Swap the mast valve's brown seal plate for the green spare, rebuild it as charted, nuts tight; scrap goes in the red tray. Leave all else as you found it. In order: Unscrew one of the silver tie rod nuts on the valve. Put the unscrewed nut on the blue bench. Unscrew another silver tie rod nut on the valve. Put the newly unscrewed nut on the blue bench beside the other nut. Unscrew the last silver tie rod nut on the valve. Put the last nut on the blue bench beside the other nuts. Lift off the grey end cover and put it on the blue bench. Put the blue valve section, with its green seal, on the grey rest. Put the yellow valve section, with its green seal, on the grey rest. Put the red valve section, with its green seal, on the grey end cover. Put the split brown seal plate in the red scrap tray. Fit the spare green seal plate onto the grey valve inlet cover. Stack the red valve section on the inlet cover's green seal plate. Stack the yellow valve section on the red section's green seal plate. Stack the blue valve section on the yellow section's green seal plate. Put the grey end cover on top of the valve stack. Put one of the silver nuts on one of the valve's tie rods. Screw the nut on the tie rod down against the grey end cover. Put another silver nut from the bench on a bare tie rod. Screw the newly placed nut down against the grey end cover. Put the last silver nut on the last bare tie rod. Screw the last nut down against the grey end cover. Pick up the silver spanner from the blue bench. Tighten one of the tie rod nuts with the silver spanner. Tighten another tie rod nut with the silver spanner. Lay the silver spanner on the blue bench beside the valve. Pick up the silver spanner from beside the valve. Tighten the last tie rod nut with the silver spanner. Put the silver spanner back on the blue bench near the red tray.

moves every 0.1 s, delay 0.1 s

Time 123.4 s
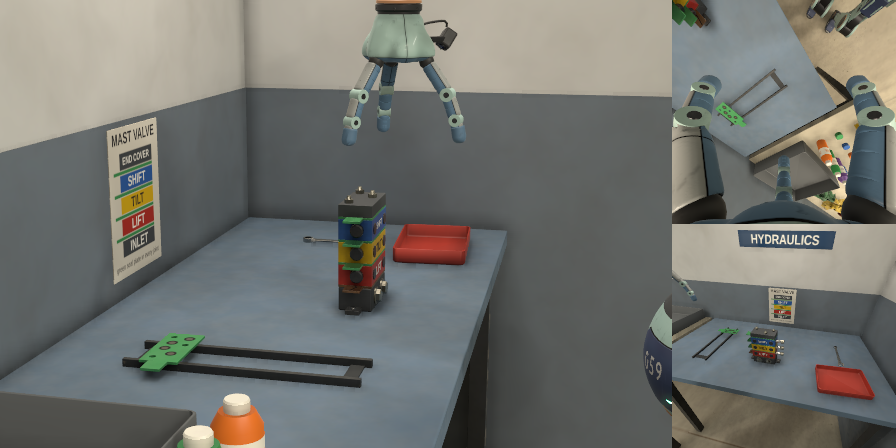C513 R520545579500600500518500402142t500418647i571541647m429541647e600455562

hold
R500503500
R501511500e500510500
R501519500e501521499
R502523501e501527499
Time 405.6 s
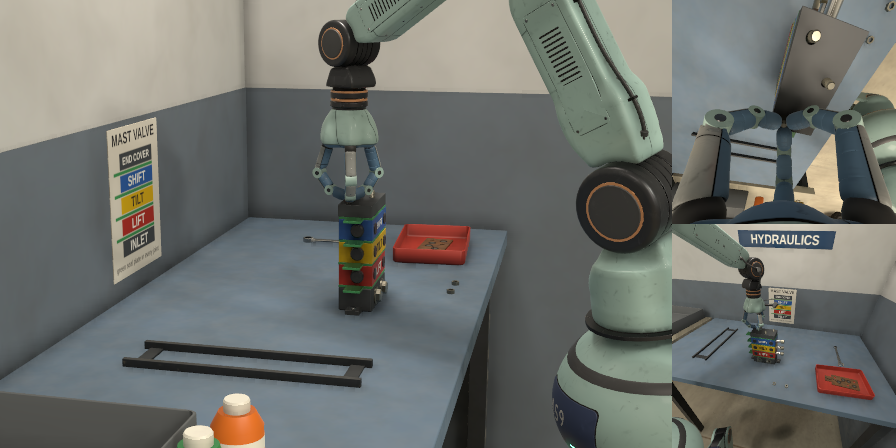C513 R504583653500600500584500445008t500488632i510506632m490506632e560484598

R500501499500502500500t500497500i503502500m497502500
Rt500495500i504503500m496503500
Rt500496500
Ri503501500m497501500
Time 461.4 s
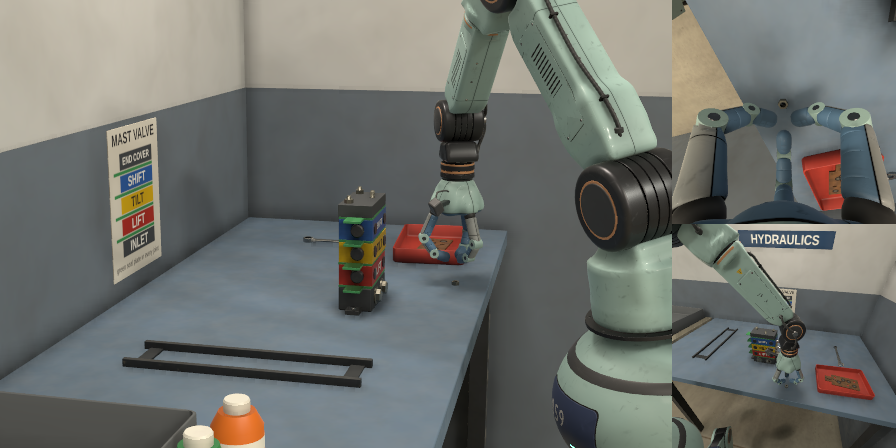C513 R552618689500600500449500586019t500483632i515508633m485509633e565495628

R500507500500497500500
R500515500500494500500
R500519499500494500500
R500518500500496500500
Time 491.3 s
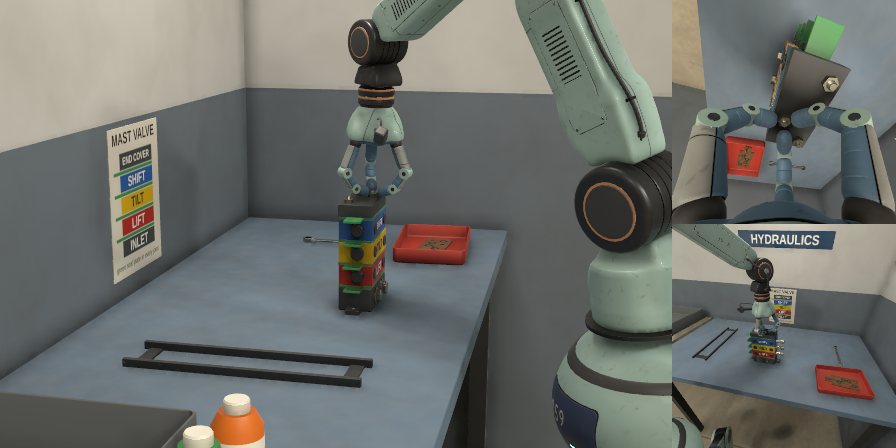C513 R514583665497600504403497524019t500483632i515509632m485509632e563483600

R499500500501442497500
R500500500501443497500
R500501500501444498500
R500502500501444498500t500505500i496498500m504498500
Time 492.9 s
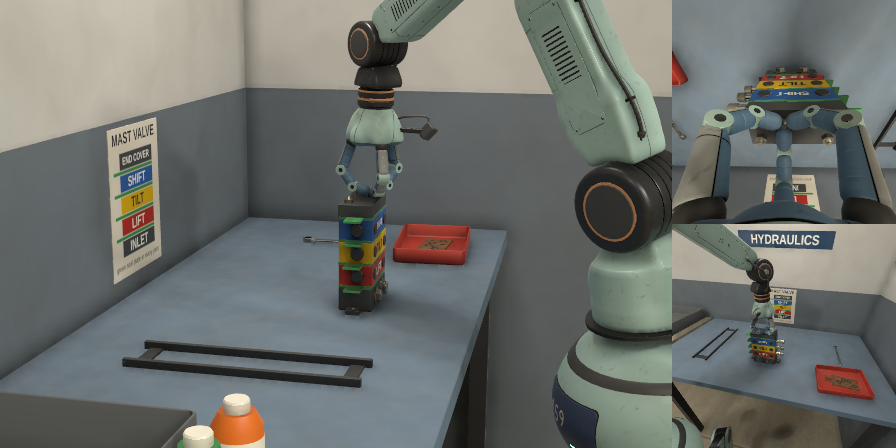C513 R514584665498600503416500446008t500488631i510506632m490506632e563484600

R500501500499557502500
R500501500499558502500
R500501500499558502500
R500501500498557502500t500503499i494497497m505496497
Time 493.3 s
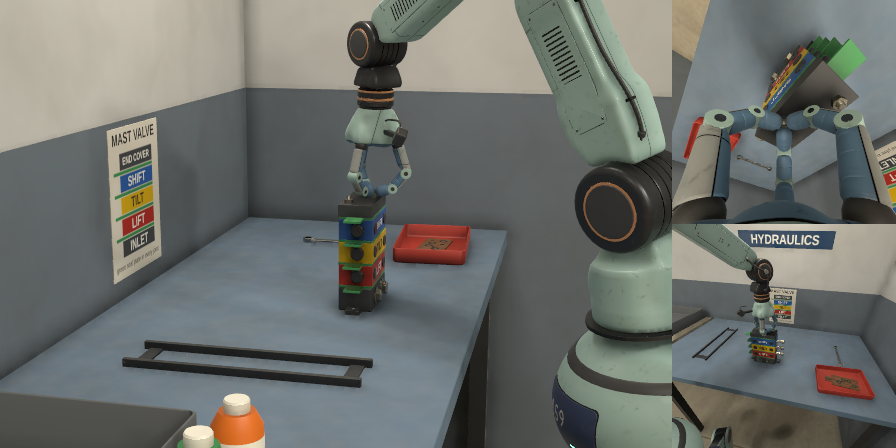C513 R514584665498600504405497531008t500488631i510506632m490506632e563484600

R500501500498556503500t500504498i494496496m506496496
R500501500499557503500
R500501500499557502500t500505497i492495494m508495495
R500501500499557502500
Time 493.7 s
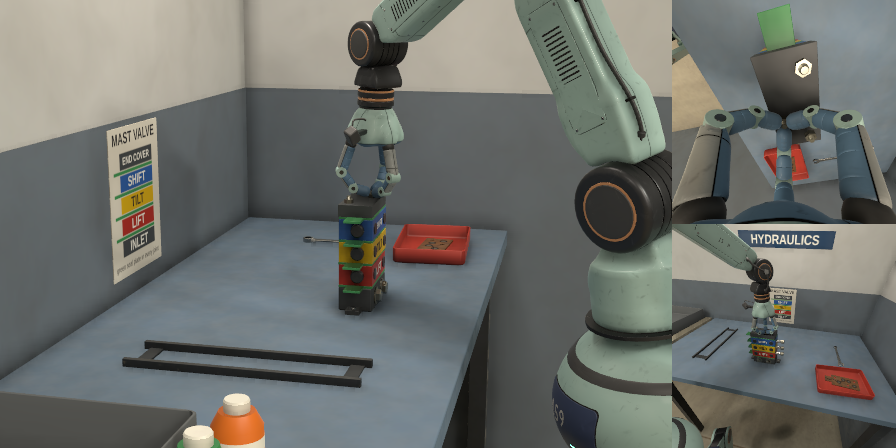C513 R514584665498600504462496592008t500488631i510506632m490506632e563484600

R500501500499557502500t500506496i491495493m509494494
R500501500499557502500
R500501500499557503500t500507496i489494492m510494493
R500501500499557503500
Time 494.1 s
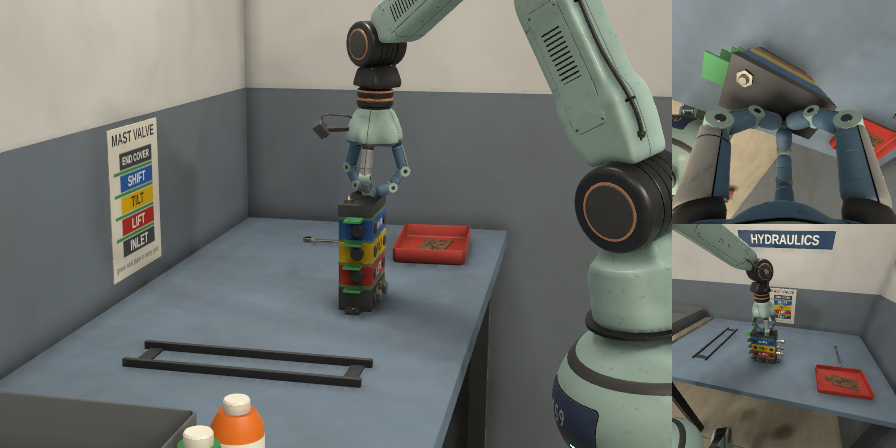C513 R514584665498600504546498589008t500488632i510506632m490506632e563484600

R500502500499558502500t500508495i488493491m512493492
R500502500498557502500
R500502500498558503500t500509494i487493490m513492491
R500502500499557502500t500510493i486492489m513492490
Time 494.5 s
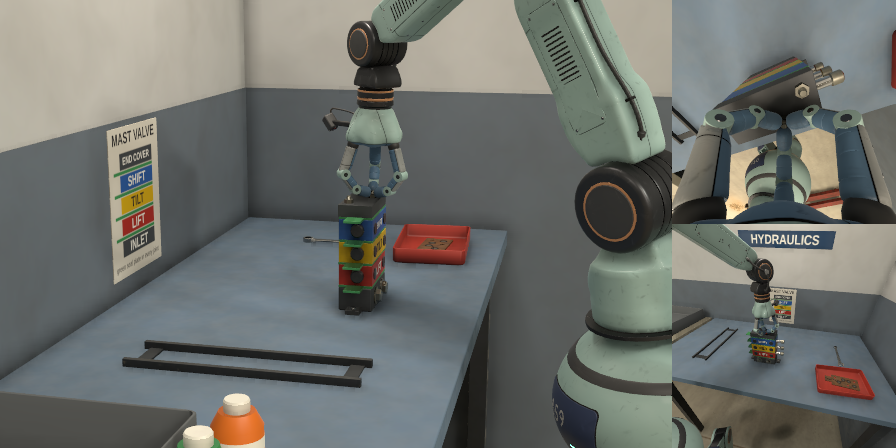C513 R514584665497600503597502522008t500488632i510506632m490506632e563484600

R500502500499558502500
R500502500499558502500t500511492i484492487m514491488
R500502500499554502500t500509493i486494490m511492491
R500502500499533501500t500504498i494499497m503495497
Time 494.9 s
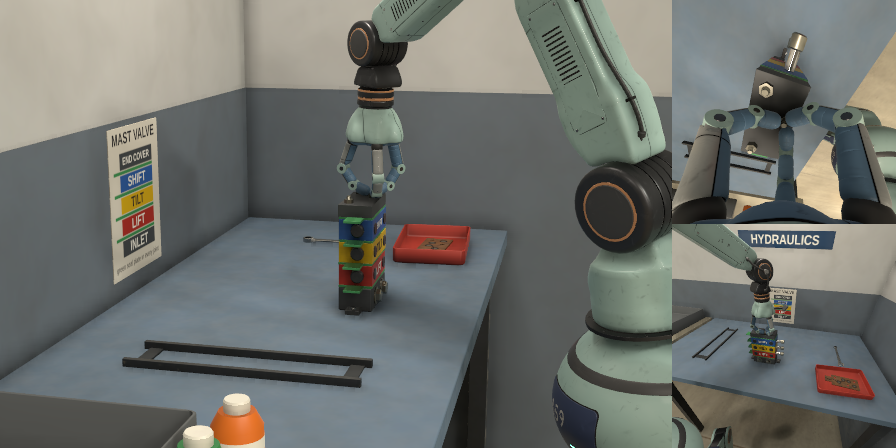C513 R514583665498600504581504441010t500487633i513503633m491510632e563484600

Rt500499500i499503500m498498500
R500502500500502500500t500497500i501504500m496499500
Rt500495500i503504500m495501500
Ri503503500
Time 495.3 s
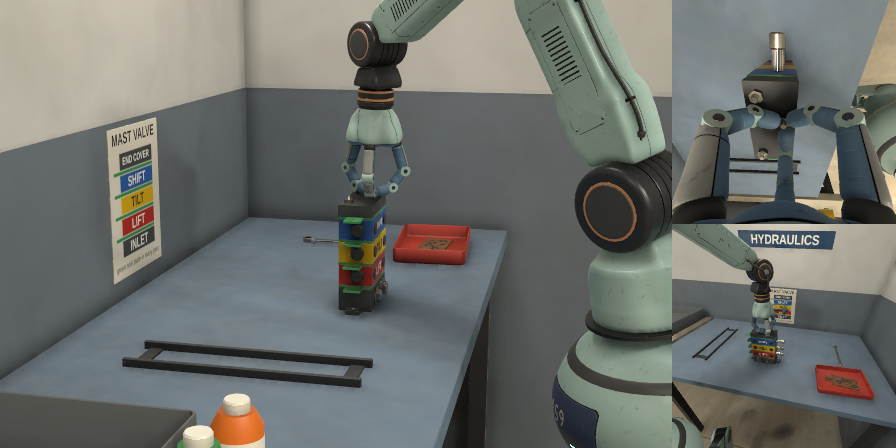C513 R514584665498600504574504433014t500485632i514506633m488508632e563484600

Rt500498500i502502500
Rm498500500
Ri500501500
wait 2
R500492500
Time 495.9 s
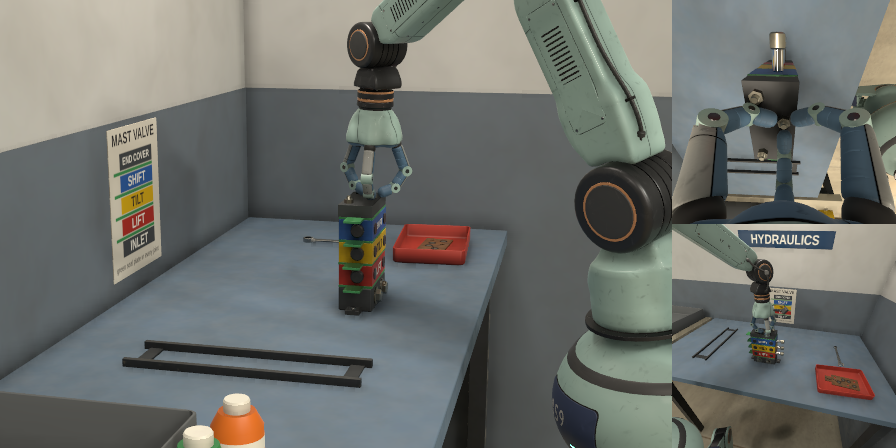C513 R514584665498600504575504433019t500483632i515508633m485509632e563484600

R500484500500498500500
R498481500500488500500
R495483500500477500500
R492486501499463499500
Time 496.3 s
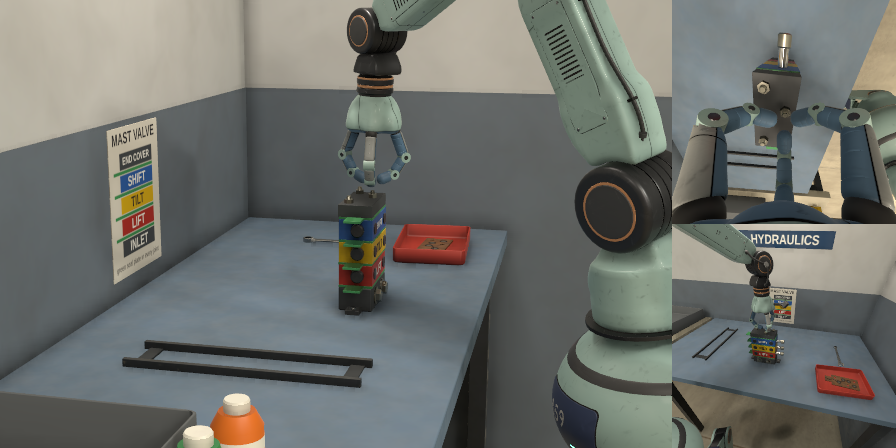C513 R513577665497600503585504448019t500483632i515508633m485509632e564483599

R490487501499453499500
R489488501499450499500
R491488500500454499500
R493491500500466500500
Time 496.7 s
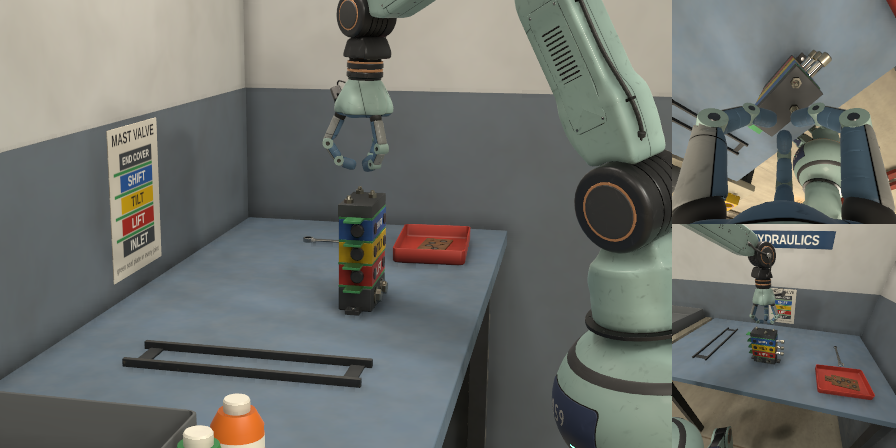C513 R509571665498600501599502517019t500483632i515508633m485509632e563484600

R495495500500477500500
R498498500500488500500
hold
R500500500500500500500
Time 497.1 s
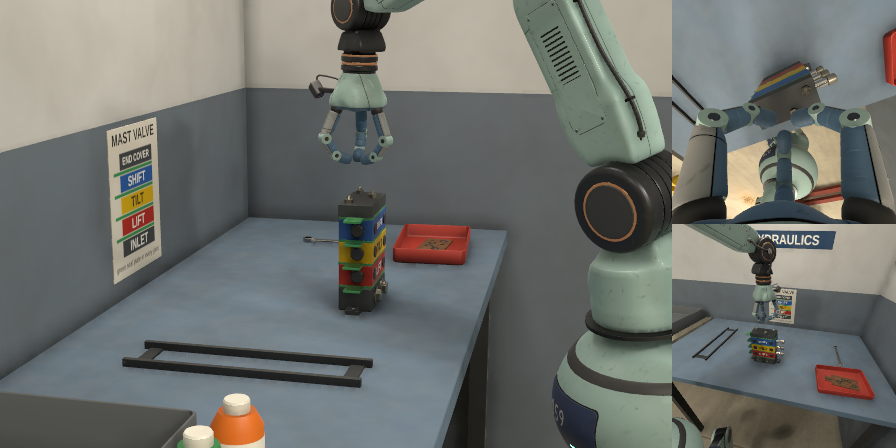C513 R508570665497600500593502538019t500483632i515508633m485509632e563484600

R500500500
hold
B499499500
B498496500
B496492500
B495489500
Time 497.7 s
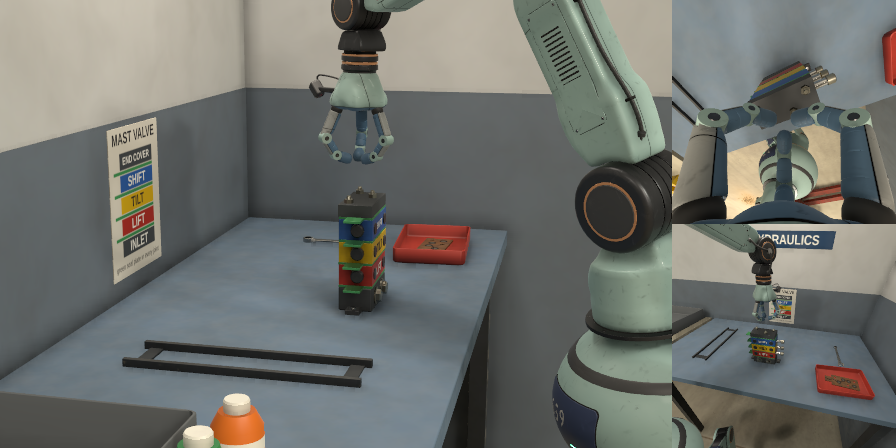C513 R508569666498600500593502537019t500483632i515508633m485509632e563484602

B494485500
B493482500
B491480500
B490478500
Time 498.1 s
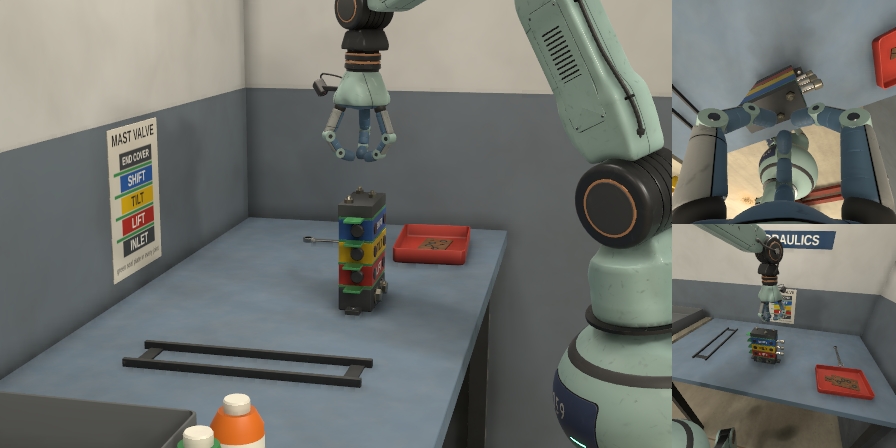C513 R509570673498600500593502537019t500483632i515508633m485509632e565484610

B489475500
B488472499
B487470499
B487469500
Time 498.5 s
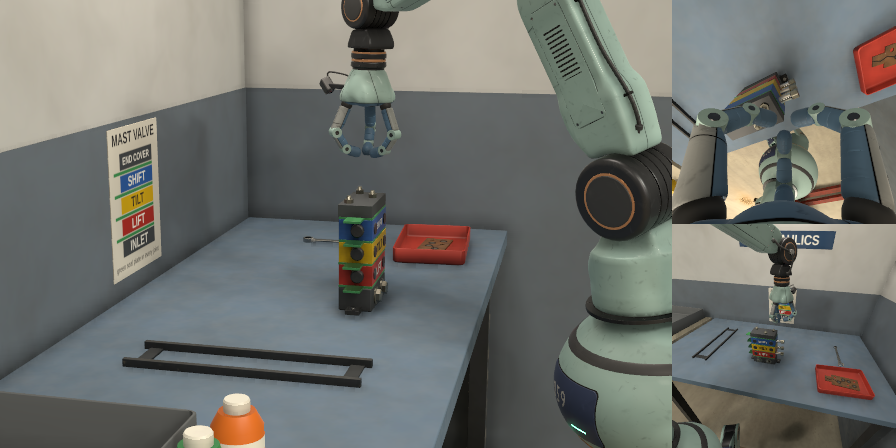C513 R513570686498600500593502537019t500483632i515508633m485509632e568484623

B486467500
B485464500
B484463500
B484463500
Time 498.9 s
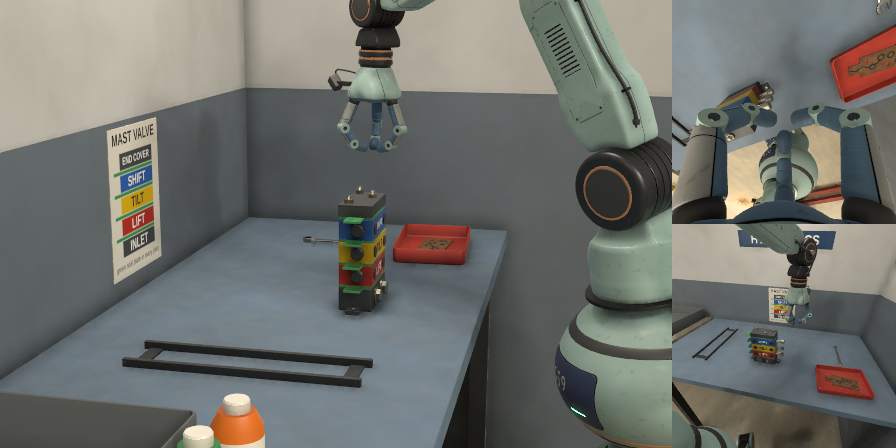C513 R516570701498600500593502537019t500483632i515508633m485509632e572484640

B484463500
B484462500
B483462499
B483462499
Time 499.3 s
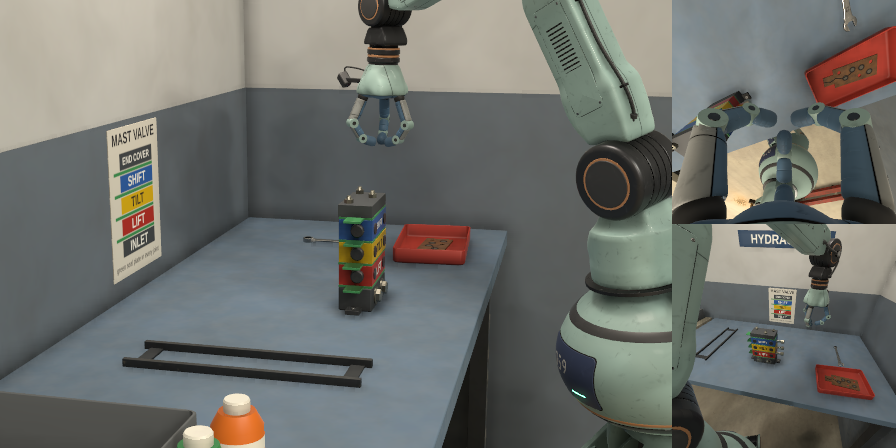C513 R520570719498600500593502537019t500483632i515508633m485509632e576484657

B483461500
B484462500
B485464500
B485464500
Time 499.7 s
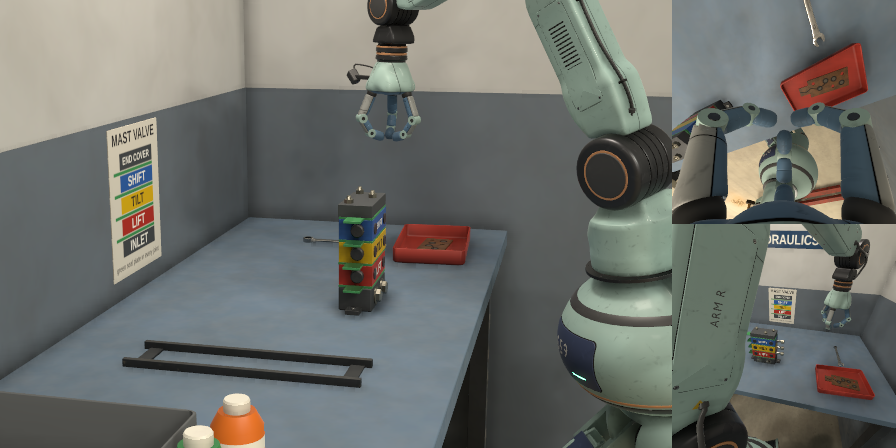C513 R525570738498600500593502537019t500483632i515508633m485509632e580484675

B486467500
B486468499
B487470499
B487471500
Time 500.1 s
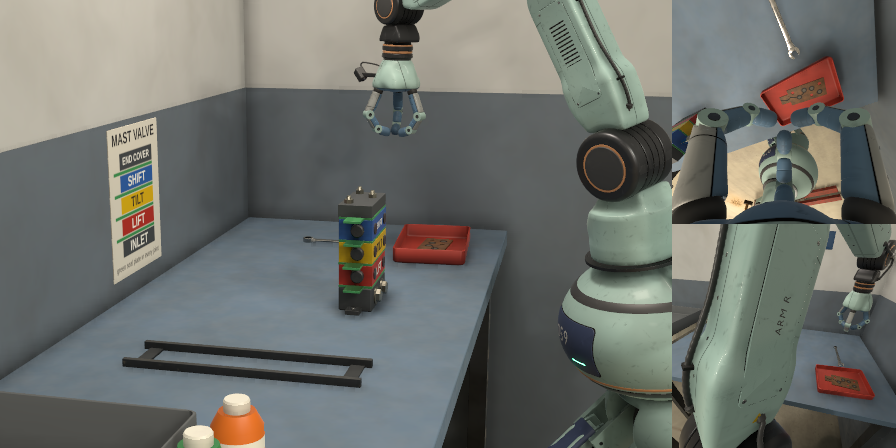C513 R528570753498600500593502537019t500483632i515508633m485509632e583484690

B488473500
B490476500
B491479500
B492482500
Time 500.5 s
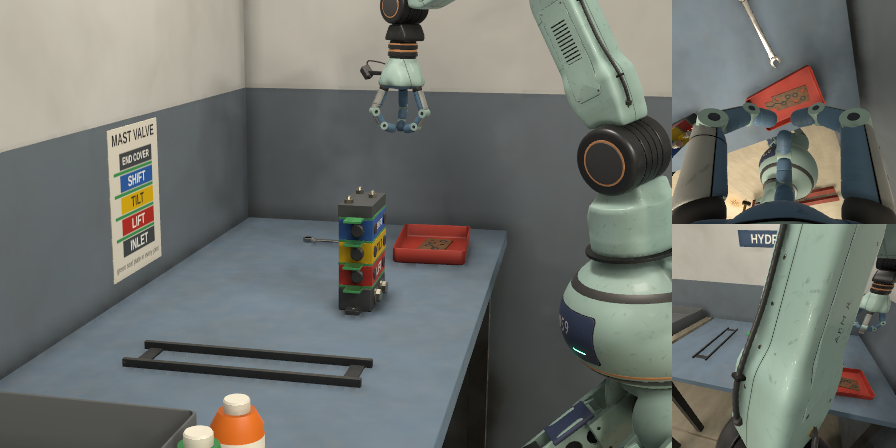C513 R531570765498600500593502537019t500483632i515508633m485509632e586484702

B494485500
B495488500
B496491500
B497494500
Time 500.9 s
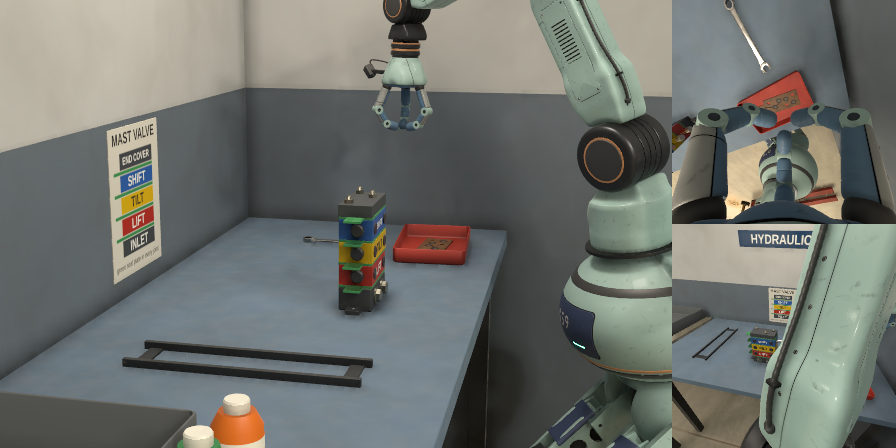C513 R533570772498600500593502537019t500483632i515508633m485509632e588484708

hold
hold
hold
hold
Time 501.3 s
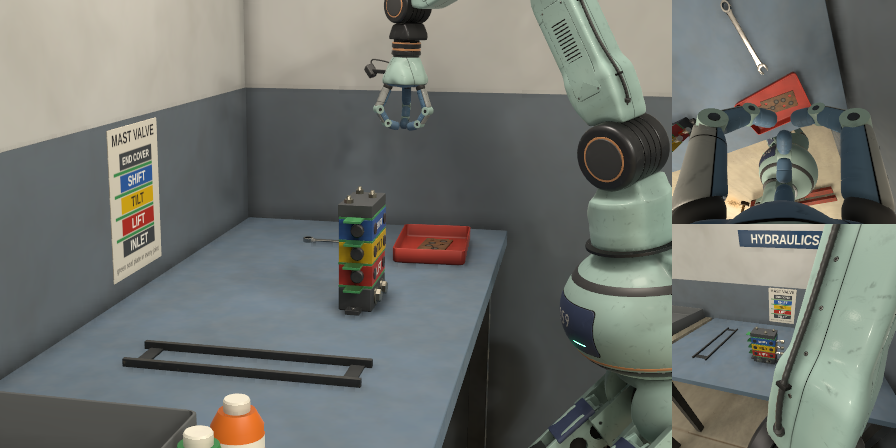C513 R533570773498600500593502537019t500483632i515508633m485509632e588484708

hold
R493500500500495500500t500494500i505503500m495502500
R484501499500490500500
R473502499500483499500m496502500
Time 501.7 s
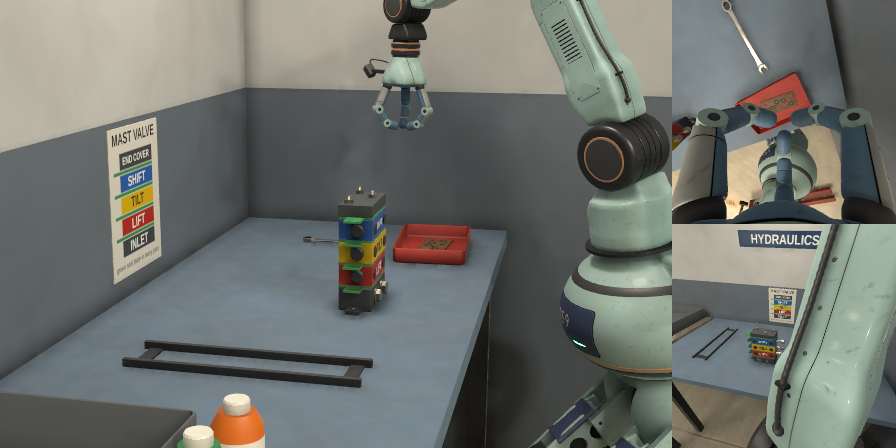C513 R531569773498600500591502542024t500480632i517510633m483510632e586485709

R463502499500476499500
R455507498500471500500
R450514498500467500500
R452525498500468500500
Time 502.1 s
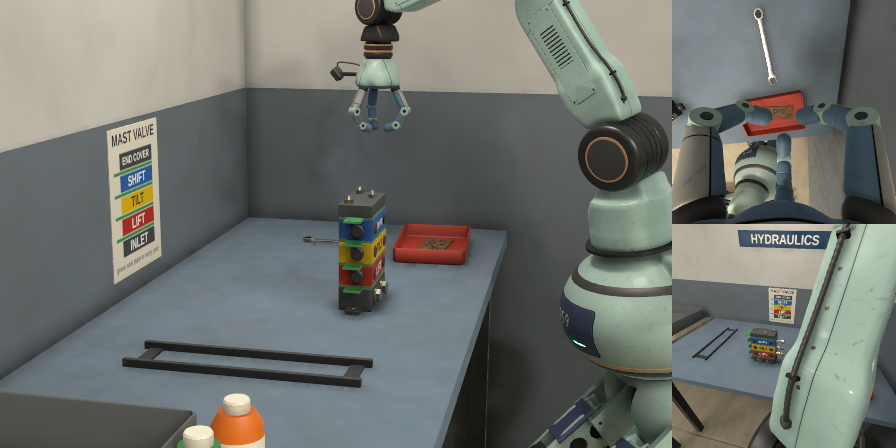C513 R514572772499600499568501573030t500477632i520511633m480511633e575493716

R457536498500472500500
R465544499500478500500
R472550499500482501500
R477552499501484501500
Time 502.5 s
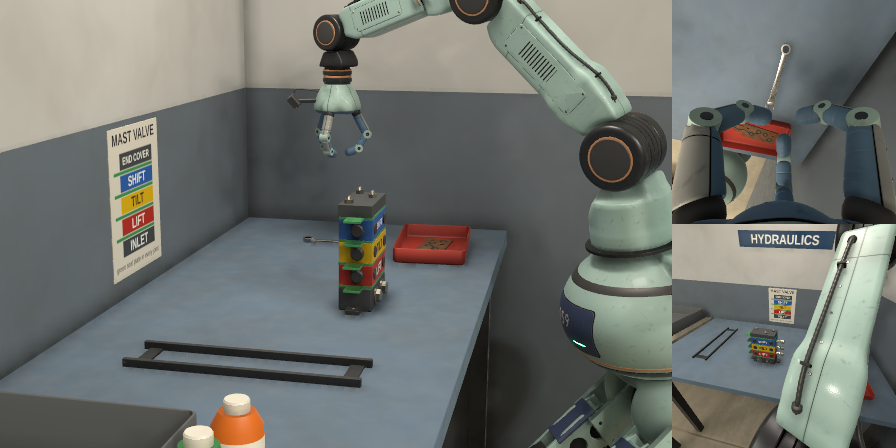C513 R496589771501600499535501594030t500477632i520511633m480511633e562506721

R479550500501485501500
R480547499500487501500
R483540500500490501500
R488530499501492500500
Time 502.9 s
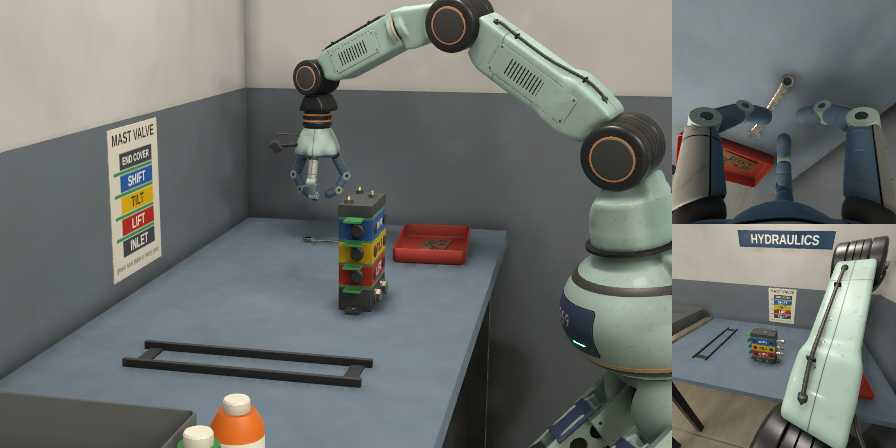C513 R487610770500600499514501599030t500477632i520511633m480511633e553519725

R493518500501495500500
R497508500500498501500
R499502500500499501500
hold
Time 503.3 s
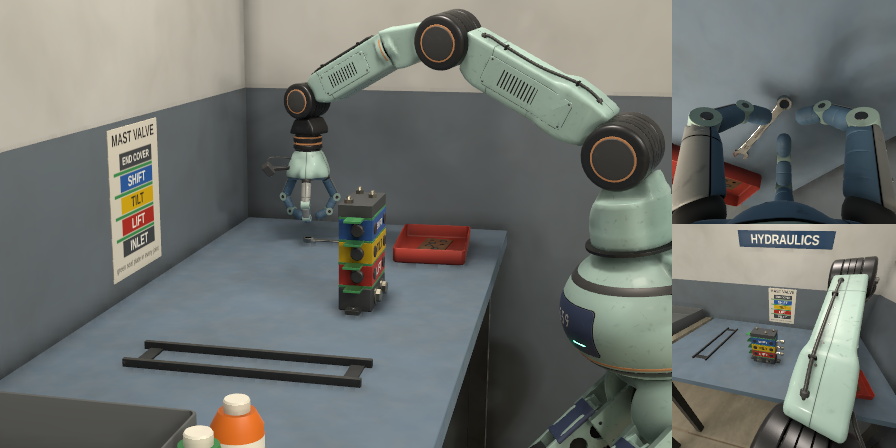C513 R484617770500600500507500600030t500477632i520511633m480511633e551522725

hold
R500509500
R500518500500499500500
R500523500
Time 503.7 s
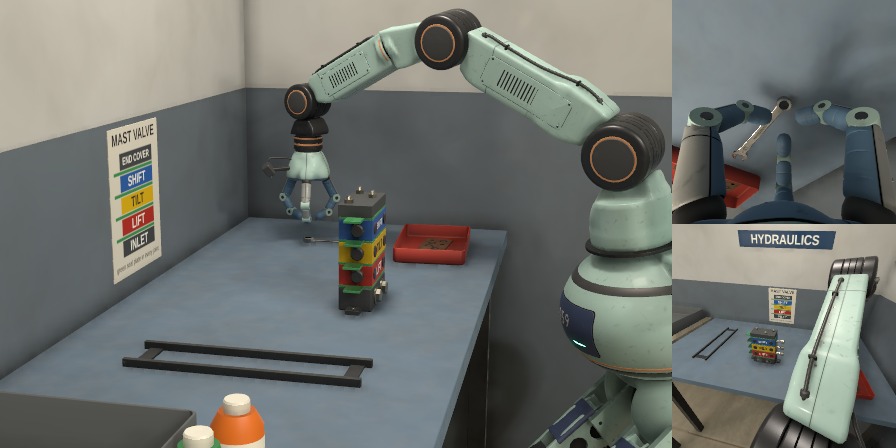C513 R484620770500600500507500600030t500477632i520511633m480511633e550524726

R500523500500499500500
R500519500
R501514500
R501506500
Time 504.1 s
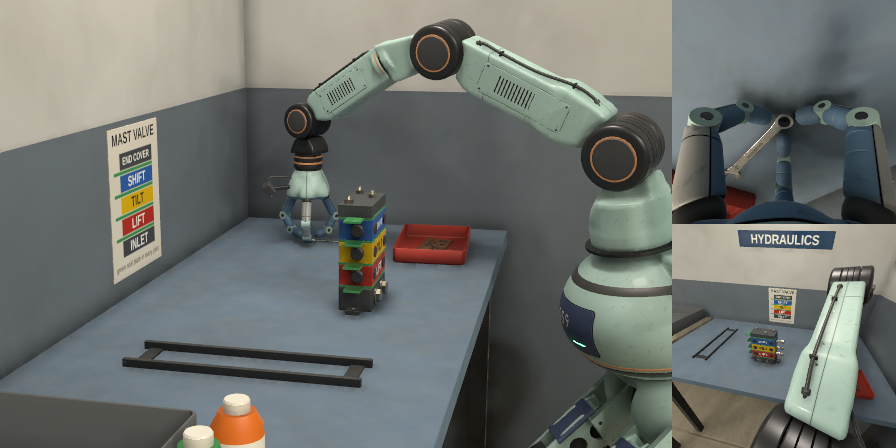C513 R484629770500600500505500600030t500477632i520511633m480511633e549527727

hold
R500503500t500505501i496498501m504498501
hold
Rt500505501
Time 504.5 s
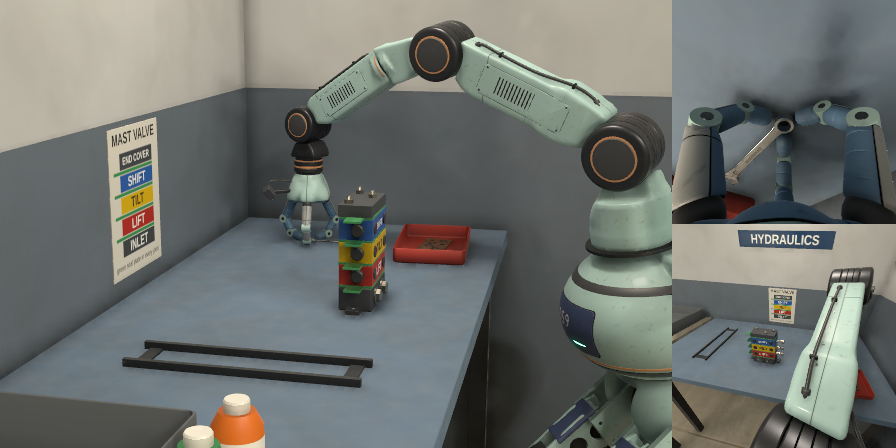C513 R484629770500600500505500600025t500480632i518510632m482510632e549527727

Rt500503500i496498500m504498500
Rt500498500i496498500m499500500
Ri496498500m499500500
Rt500502499i497498498m504497498
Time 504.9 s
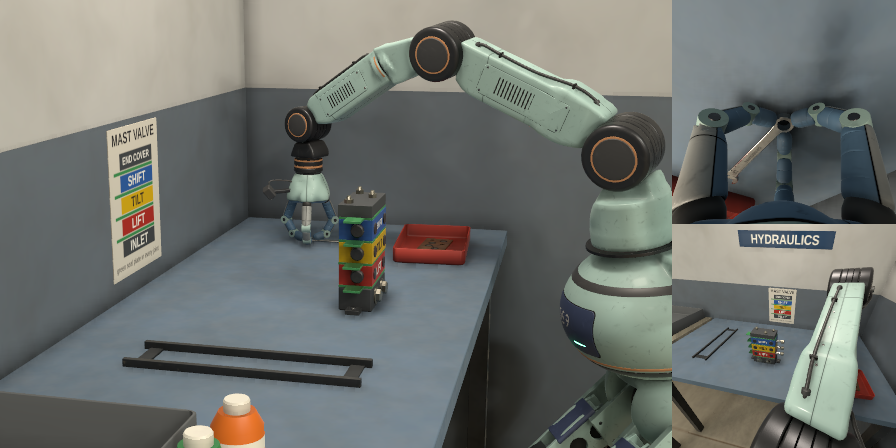C513 R484629770500600500505500600020t500481632i514508632m484509632e549528727

Rt500509496i491495494m511494494
Rt500514493i486492489m517490488
Rt500514492i485491488m516489488
Ri485491487m513489489
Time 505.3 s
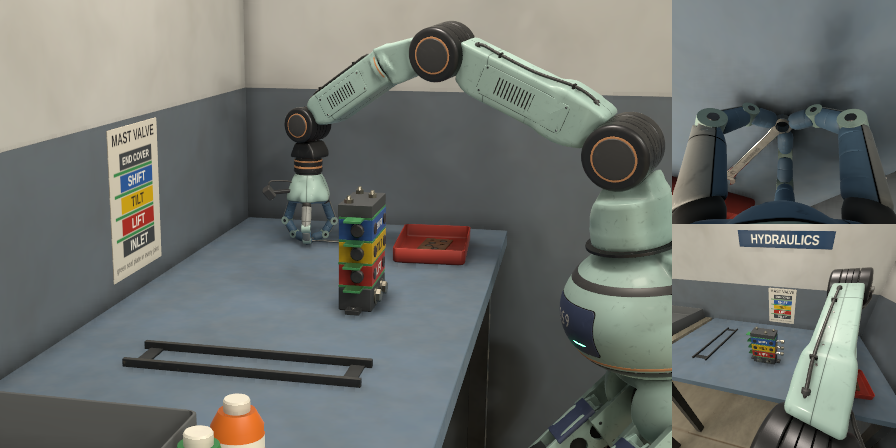C513 R484629770500600500505500600015t500483631i512507631m489509630e549528727

Rt500513492m512488490
Ri484491487
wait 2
R501496500m511487490
R501489500
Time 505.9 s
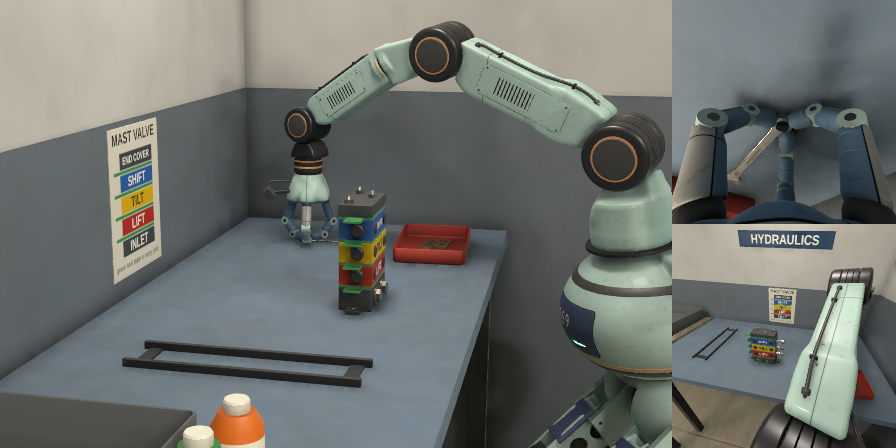C513 R484628770500600500505500600014t500483632i513506631m489509630e549527727

R500479500
R500471500t500512492i487493490m508488492
R500464500500499500500t500510493i490494492m506489493
R500460499i491494493m506489493
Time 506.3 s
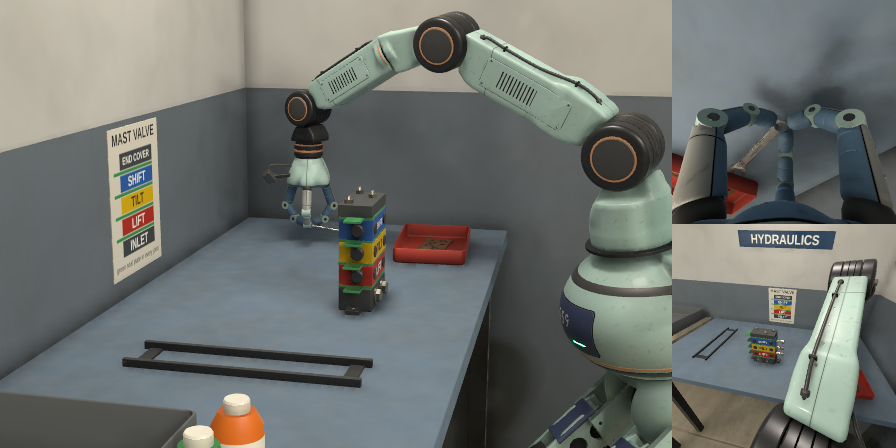C513 R484617770500600500505500600014t500483632i511506631m488509632e551521725

R501457496500497500500t500511492i490494492m508488491
R502457492500495499500t500513491i488493490m510487489
R504454488500494499500t500514490i487491489m512486487
R505453485499492500500
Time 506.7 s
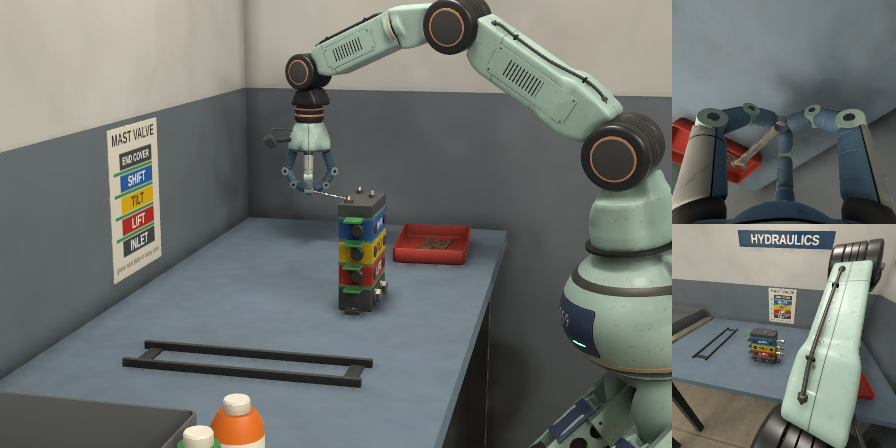C513 R485597767500600501498499600014t500483632i511506630m488509632e556512721

R505451483499491500500
R505452482500490499500m511485487
R507457476500489499500
R508463470500489499500
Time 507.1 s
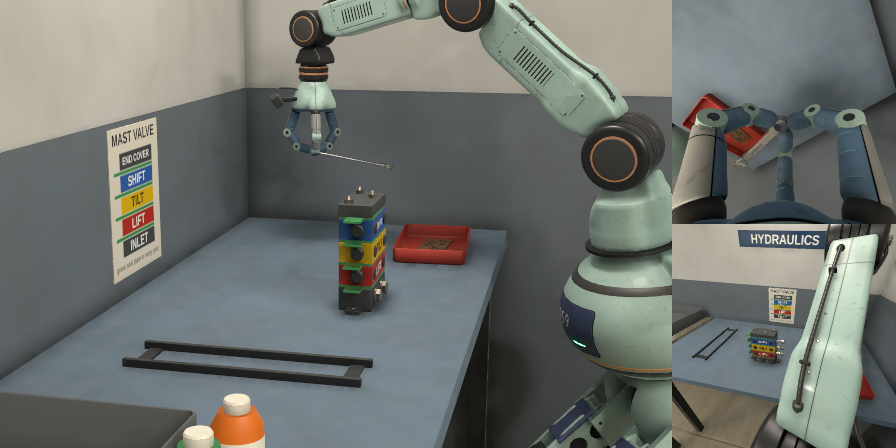C513 R488576758499600500483500598014t500483632i511506630m488508632e562502714

R510473465499489499500i488492490
R511484464499490500500
R509493471500493500500
R506498480500496499500
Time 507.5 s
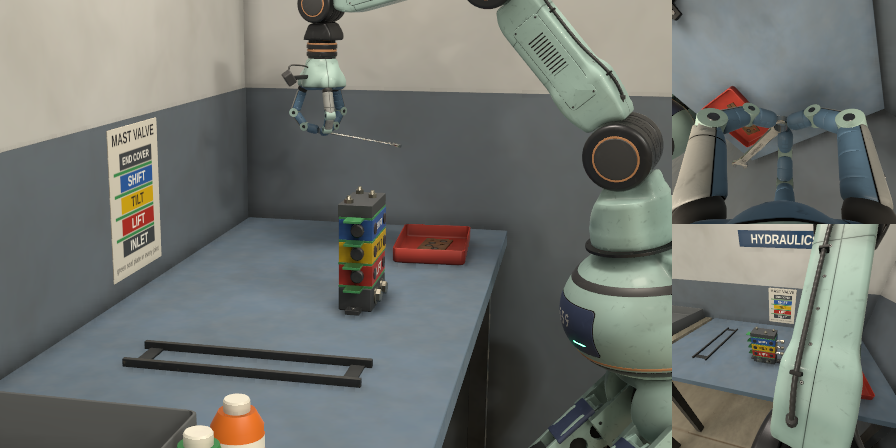C513 R493568743499600500469499595014t500483632i511506630m488508632e570493705

R503500490499498499500
hold
Rt500515489i489492491m511484486
hold
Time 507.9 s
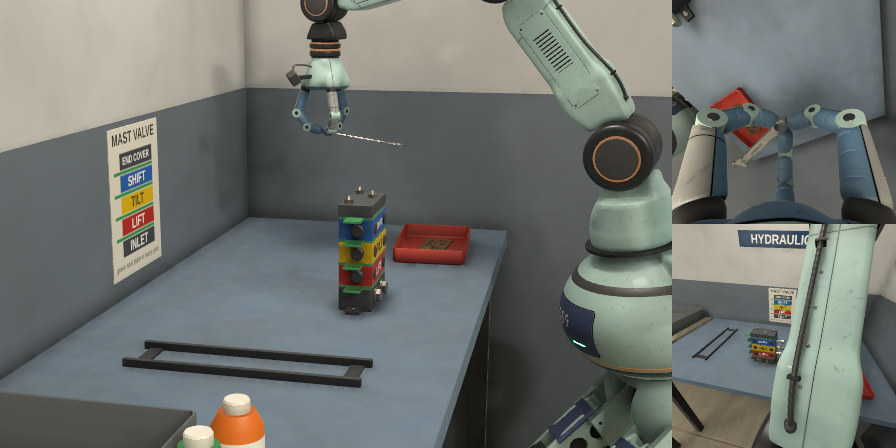C513 R494568741500600499467500594014t500483632i511506630m488508632e571492704

hold
B501502500
B502506500
Rt500514489i489493492 B504509500
B505513500
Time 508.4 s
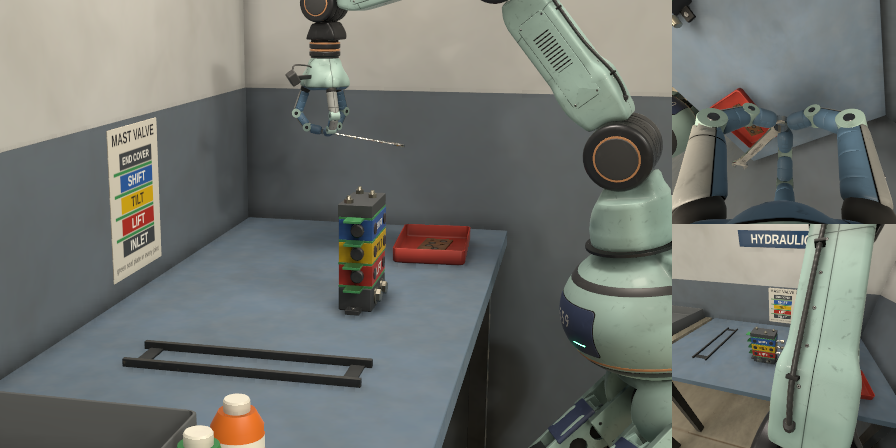C513 R493568740500600499467501594014t500483632i511506630m488508632e570492702

B507517500
B508520500
Rt500515489i490493493m510483486 B509523499
B511526499
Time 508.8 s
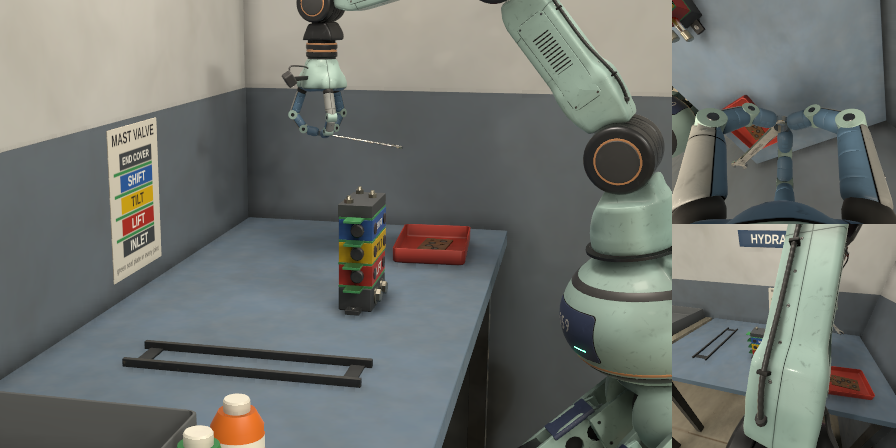C513 R492568731500600499467501594014t500482632i511506630m488508632e568492693

B512528500
B513531500
B513533500
B514534499
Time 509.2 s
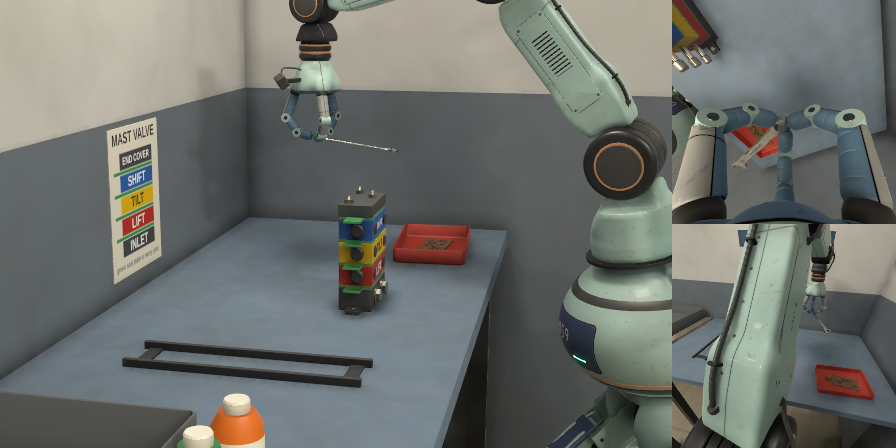C513 R488568718500600499467501594014t500482632i511506630m488508632e565492679

Ri491493494 B515536499
B515537500
B515538500
B515538500
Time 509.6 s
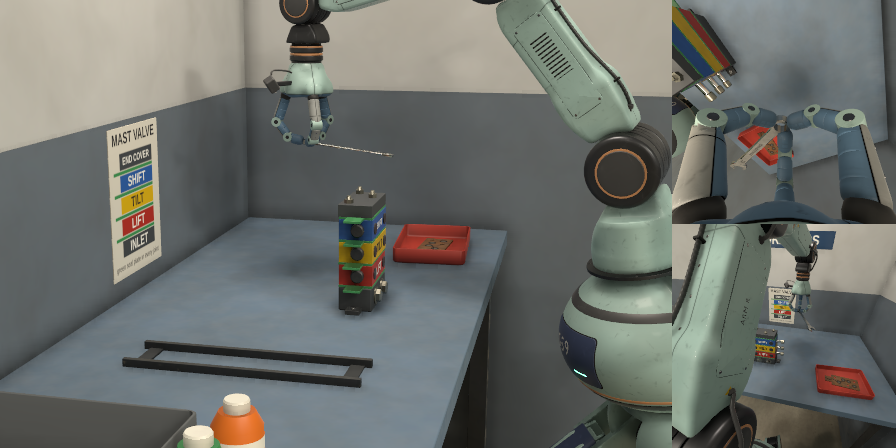C513 R485568701500600499467501594014t500482632i511506631m488508632e562492661

B515537499
B515537499
B515536500
B514535500
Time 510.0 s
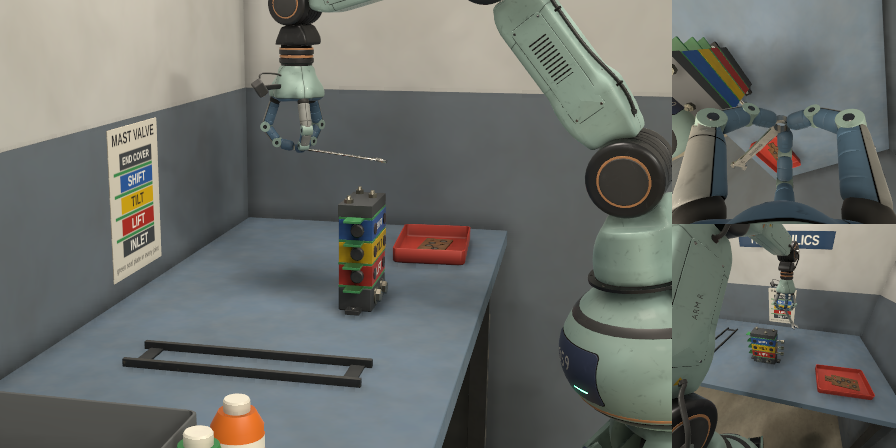C513 R481568683500600499467501595014t500482632i511506631m488508632e558492644

B514533499
R500500501 B513532499
Ri492493495 B512529500
B511526500
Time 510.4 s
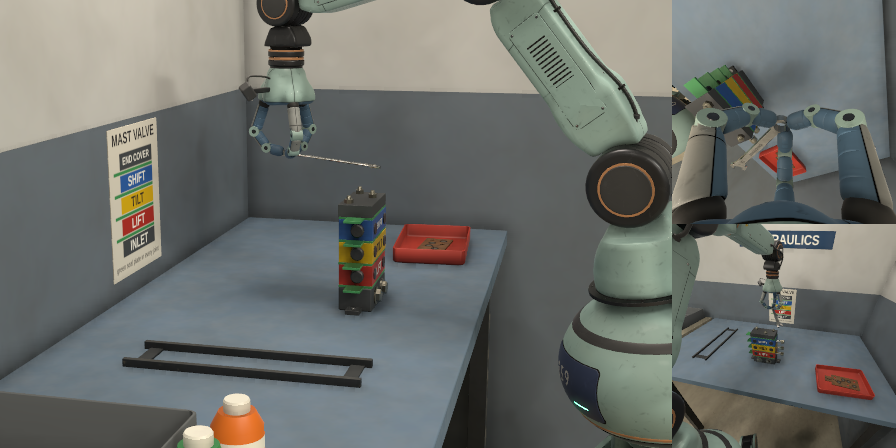C513 R478568668500600499468500595014t500482632i511506631m488508632e554492629

B510524500
B508521500
B507517500
B506514500
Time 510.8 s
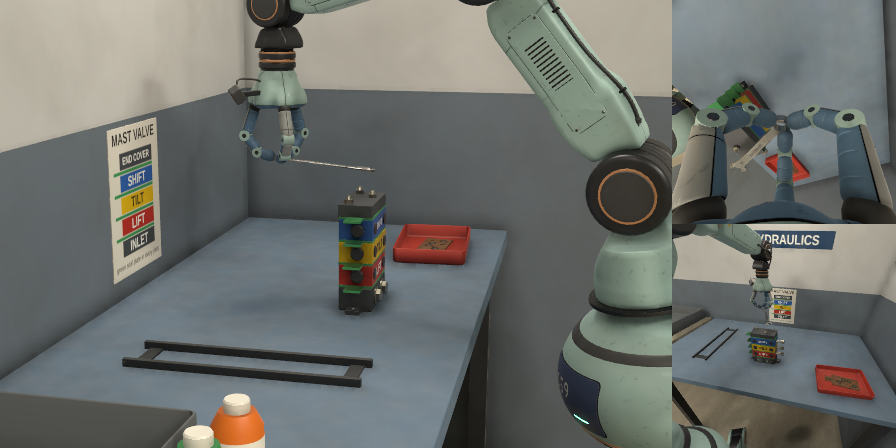C513 R475568657500600499467500595014t500482632i511506631m488508632e552492619

B504510500
B503507500
hold
hold
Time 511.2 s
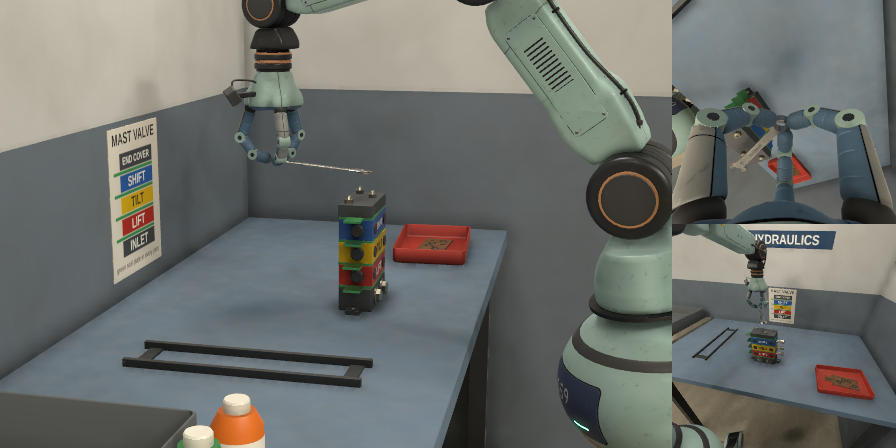C513 R474568653500600499468500595014t500482632i511506631m488508632e551492616

hold
hold
hold
R499506498501499500500t500515488i493493495
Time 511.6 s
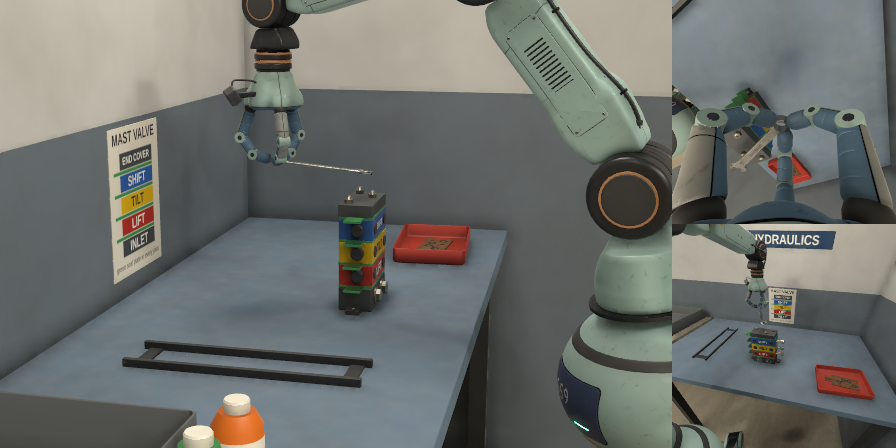C513 R474568653500600499468501595014t500482632i511506631m488508632e551492616

R498514497502498500500
R498519496
R498521497501499500500
R499522498
